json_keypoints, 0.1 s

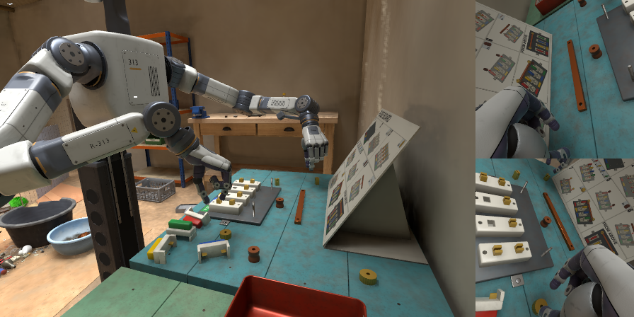R 451 -178 897, 0 0 -100, 69 72 0, 13, tips 15 27 124, 15 66 126, 6 43 74, -10 41 66, -21 39 60. L 621 208 876, 0 0 -100, -40 92 0, 13, tips 15 -27 125, 15 -67 125, 7 -43 74, -10 -41 66, -21 -39 60. Base. Camera 734 -684 1138, -38 89 -25, 92 38 -5
{"right": {"points": [450.9, -177.9, 1017.1, 439.4, -190.1, 897.2, 461.9, -166.5, 897.1], "thumb": [14.9, 27.2, 124.3], "index": [15.3, 66.4, 125.5], "middle": [6.4, 43.4, 74.0], "ring": [-9.6, 40.5, 65.9], "little": [-21.1, 38.7, 59.7]}, "left": {"points": [621.2, 208.2, 996.4, 614.5, 222.7, 876.4, 627.5, 192.7, 876.5], "thumb": [15.2, -27.3, 124.8], "index": [15.1, -66.9, 125.1], "middle": [6.7, -43.1, 73.8], "ring": [-9.9, -40.5, 65.9], "little": [-21.1, -39.1, 59.5]}, "base": [0.0, 0.0, 0.000]}

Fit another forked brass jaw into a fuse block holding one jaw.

{"right": {"points": [450.9, -178.0, 1017.1, 439.5, -190.1, 897.1, 461.8, -166.6, 897.0], "thumb": [14.8, 27.4, 124.3], "index": [15.2, 66.2, 125.5], "middle": [6.2, 43.4, 73.8], "ring": [-9.7, 40.6, 66.0], "little": [-20.9, 38.7, 59.7]}, "left": {"points": [642.0, 227.3, 982.0, 635.4, 242.3, 862.0, 649.6, 213.2, 862.0], "thumb": [15.2, -27.5, 124.8], "index": [15.0, -67.2, 125.1], "middle": [6.6, -43.2, 74.0], "ring": [-9.9, -40.6, 65.4], "little": [-20.8, -39.0, 59.6]}, "base": [0.0, -0.1, 0.000]}
